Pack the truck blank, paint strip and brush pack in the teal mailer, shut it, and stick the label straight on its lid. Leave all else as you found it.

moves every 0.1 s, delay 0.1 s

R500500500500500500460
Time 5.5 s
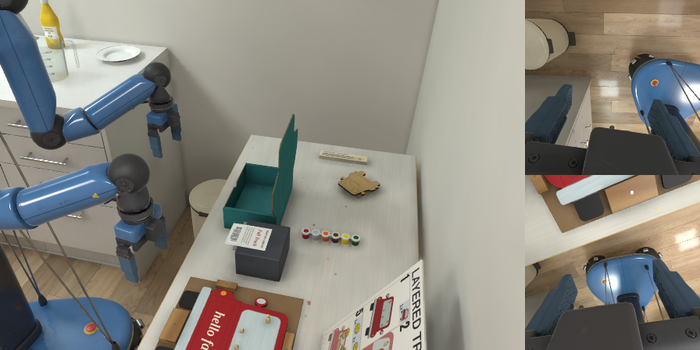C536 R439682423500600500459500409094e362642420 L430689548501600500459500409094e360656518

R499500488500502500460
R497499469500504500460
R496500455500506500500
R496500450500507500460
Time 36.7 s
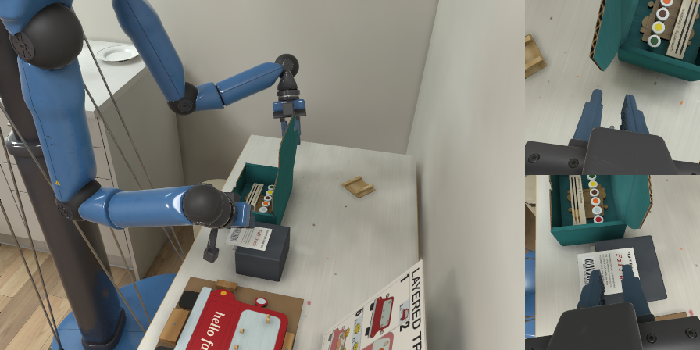C536 R492678451530573561595483474024e403655445 L530684547505586449401513511026e451649558

L538480478497502509500
L535480469497501508500
L531482464497501507500
L529485461496501506500
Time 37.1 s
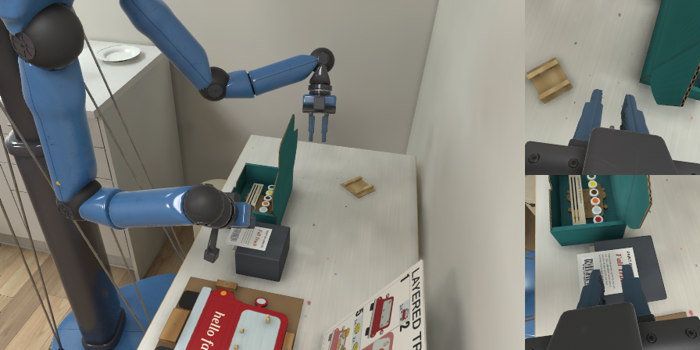C536 R492678451530573561595483474024e403655445 L546676534492583445401500514026e471637556

L527487458496500506500
L526488457496499505500
L524488456495499504500
L522490458495500504500
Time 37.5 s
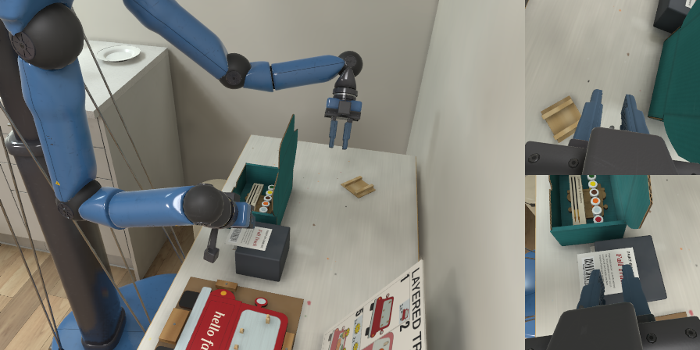C536 R492678451530573561595483474024e403655445 L557670515485578440401492514026e485625550

L519491462496500503500
L511495477498499501500
L503498493499499500500
L500500501
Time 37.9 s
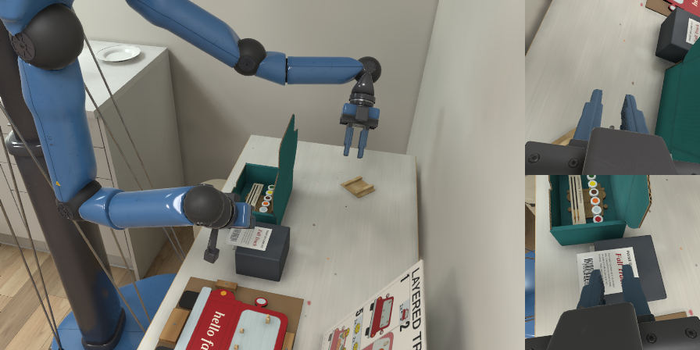C536 R492678451530573561595483474024e403655445 L562668504482575437402489514026e492615545

hold
hold
B499501501
B495505511
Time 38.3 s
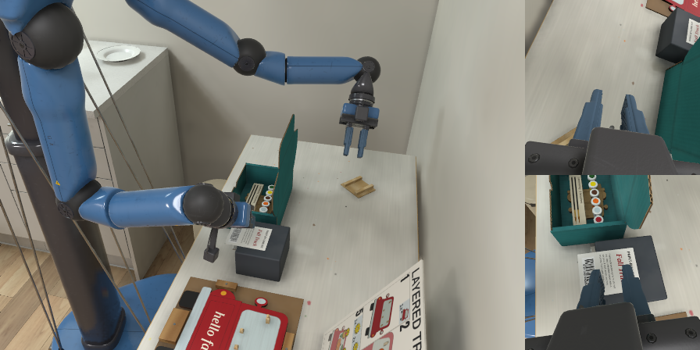C536 R492678451530573561595483474024e403655445 L562668505483575437402489514026e492615546

B488513528
B480521544
B475525552
B475526553
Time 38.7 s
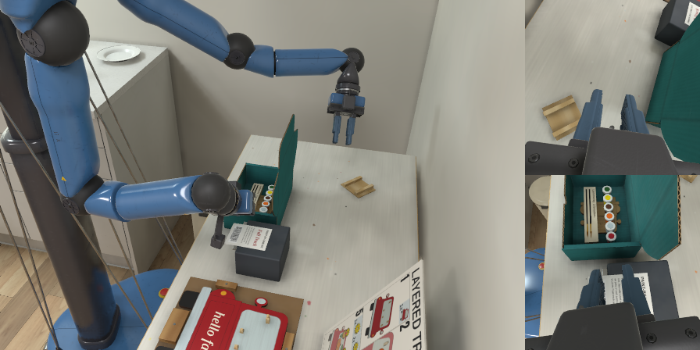C536 R489678471522573565598483486024e402655455 L553668533490576435401489502026e478615565

B479522545
B487514530
hold
hold
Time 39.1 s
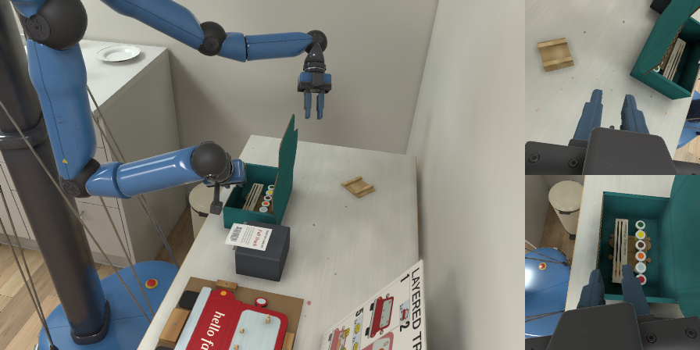C536 R484677488517573566598482495024e399655463 L541667556497575434401490493026e465616580

hold
hold
hold
hold
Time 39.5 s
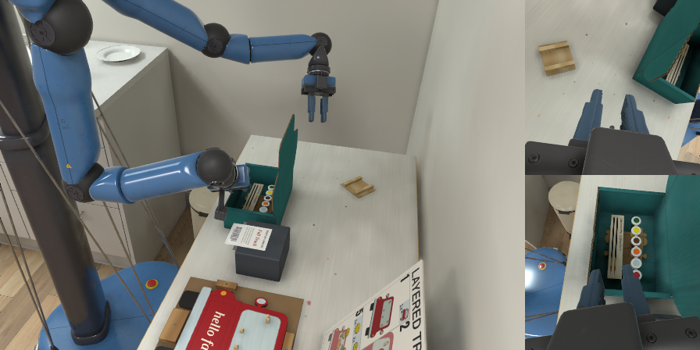C536 R486678486516573566598483495024e400655462 L543668553496576435401489493026e466616579

hold
hold
hold
hold
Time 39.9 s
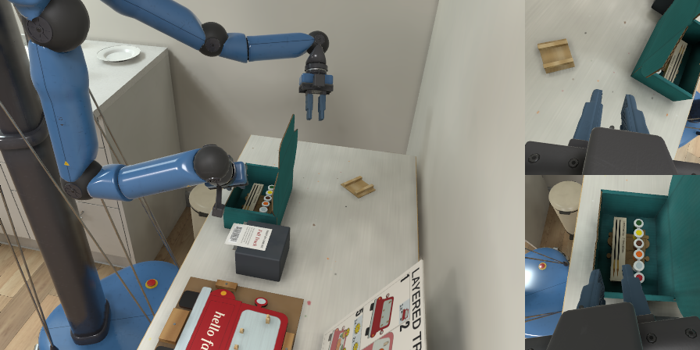C536 R485678487516573566598483495024e400655463 L542668554497575434401489493026e466616579

R508494485500503499500 L490495491
R516488469500506499500 L479490481500500499500
R518487459500508499500 L474488474
R519488456500508498500 L474487472499500499500
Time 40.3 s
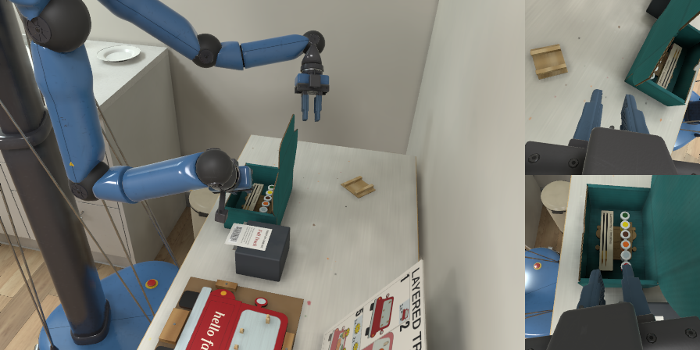C536 R490675478521573565598482489024e403655462 L537665549497576435401490493026e461623577

R523487456499508499500 L476493472499501500500
R526486461499508500500 L481500475500501502500
R529489476500506501500 L490501485
R529494491500505503500
